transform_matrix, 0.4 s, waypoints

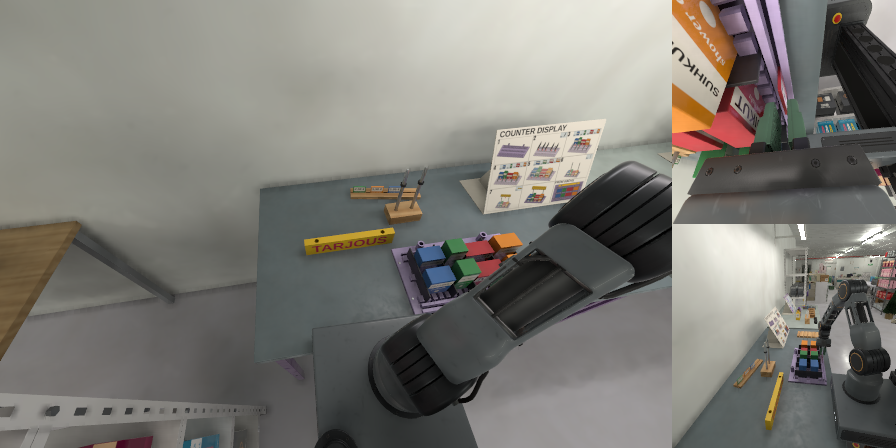R 218 -325 78, 0 26 -96, -100 -4 -1, 12. Base. Camera 14 157 709, 61 -8 -79, -13 -99 0
matrix: 0.042 -0.999 -0.001 0.218 -0.964 -0.041 0.262 -0.325 -0.262 -0.010 -0.965 0.078; gripper: 0.012
base: 0.000 0.000 0.000

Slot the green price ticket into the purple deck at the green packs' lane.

matrix: 0.082 -0.997 -0.011 0.228 -0.965 -0.083 0.248 -0.310 -0.248 -0.009 -0.969 0.170; gripper: 0.052
